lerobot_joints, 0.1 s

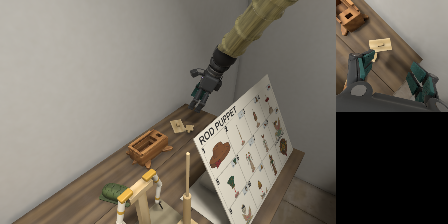R joints 139 -7 -26 105 69 -38 88, 807 -361 101, 40 15 -90, 37 -93 1, 90. Torso joints 452. Camera 454 333 587, 48 -67 -57, -83 -56 -4
{"j1.pos": 139.4, "j2.pos": -6.7, "j3.pos": -26.4, "j4.pos": 104.5, "j5.pos": 69.4, "j6.pos": -38.0, "j7.pos": 88.5, "grip.pos": 80, "t1.pos": 452.5}

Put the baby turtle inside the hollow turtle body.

{"j1.pos": 138.8, "j2.pos": -5.3, "j3.pos": -26.1, "j4.pos": 102.6, "j5.pos": 65.6, "j6.pos": -42.1, "j7.pos": 86.5, "grip.pos": 80, "t1.pos": 452.5}
